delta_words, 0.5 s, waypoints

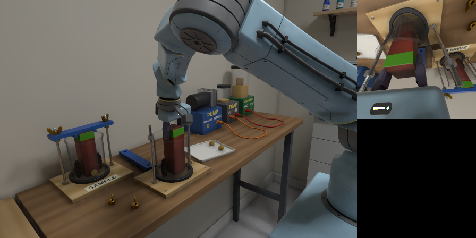R -43 252 692, -10 99 10, -68 1 -73, 46. Base. Camera 406, -1 28 96, 100 4 0

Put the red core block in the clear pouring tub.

R down 8 tipaway 0 close 10 B500500500
